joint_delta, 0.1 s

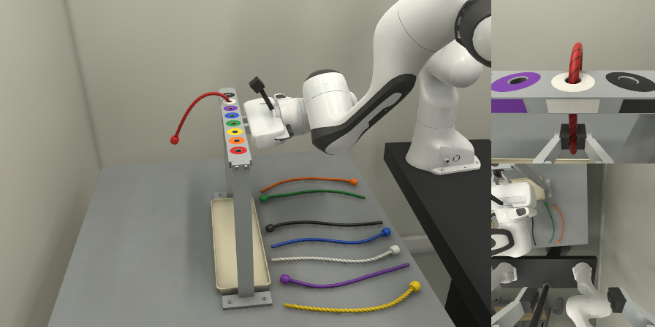R joints 6 -20 5 103 2 97 10, 479 -273 1321, 0 0 -100, 0 -100 0, 80. L joints 29 25 13 109 -123 59 -42, 677 -31 1037, 99 9 -9, 9 -100 0, 7. Camera 650 962 1494, 0 -87 -49, -100 2 -3

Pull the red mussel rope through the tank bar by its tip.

L509547494495475527538494
